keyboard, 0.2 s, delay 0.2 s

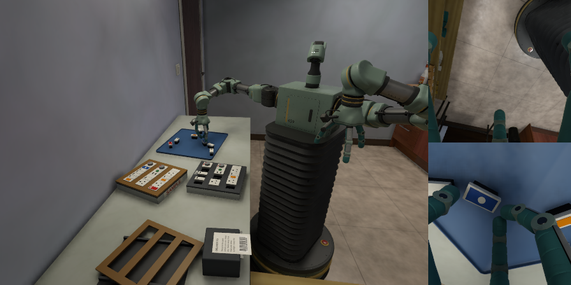R -79 604 1370, 0 100 0, -36 0 93, 36, tips 0 -58 146, 8 5 147, -8 5 147. L 428 363 716, 0 100 0, -70 0 72, 142, tips 0 82 147, 71 -41 147, -71 -41 147. Base. Camera 658, -1 43 90, 100 1 0

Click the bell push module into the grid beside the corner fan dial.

R> f1 x1
